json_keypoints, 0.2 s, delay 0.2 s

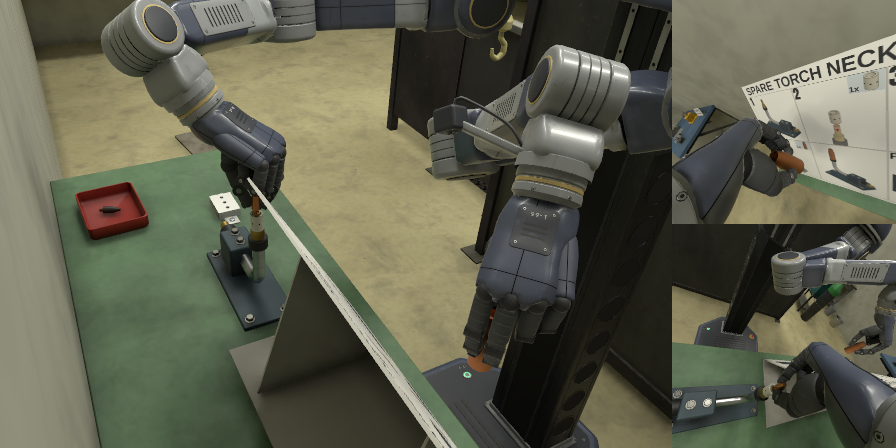R 509 -64 191, 0 0 -100, -85 53 0, 2, tips 16 34 124, 16 56 125, 6 45 62, -10 43 56, -22 42 51. L 402 269 206, 0 0 -100, -77 -64 0, 17, tips 16 -30 124, 24 -62 126, 6 -61 126, -10 -43 56, -22 -42 51. Base. Camera 720 545 607, -39 -72 -58, -89 45 4
{"right": {"points": [508.6, -64.7, 311.4, 518.2, -70.2, 191.4, 499.6, -58.6, 191.3], "thumb": [15.8, 33.7, 124.0], "index": [16.0, 56.0, 125.3], "middle": [6.5, 45.4, 62.4], "ring": [-10.4, 43.1, 56.1], "little": [-22.0, 41.6, 51.1]}, "left": {"points": [401.9, 269.1, 326.1, 388.0, 257.2, 206.1, 416.2, 280.4, 206.1], "thumb": [16.3, -29.7, 124.2], "index": [24.3, -61.6, 125.8], "middle": [6.2, -60.9, 125.7], "ring": [-10.1, -43.3, 55.9], "little": [-22.0, -42.1, 51.1]}, "base": [0.0, 0.0, 0.000]}

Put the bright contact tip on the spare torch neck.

{"right": {"points": [508.0, -66.0, 310.4, 516.8, -71.1, 190.4, 499.8, -60.5, 190.4], "thumb": [17.8, 45.6, 120.6], "index": [18.0, 44.5, 121.4], "middle": [6.5, 45.4, 62.2], "ring": [-10.7, 42.6, 55.6], "little": [-21.3, 40.8, 51.9]}, "left": {"points": [402.0, 268.9, 326.6, 393.8, 261.8, 206.6, 410.6, 275.6, 206.6], "thumb": [17.6, -45.1, 119.7], "index": [22.0, -51.6, 122.7], "middle": [6.0, -54.4, 122.8], "ring": [-10.2, -43.5, 55.7], "little": [-21.6, -42.1, 51.2]}, "base": [0.1, 0.0, 0.000]}
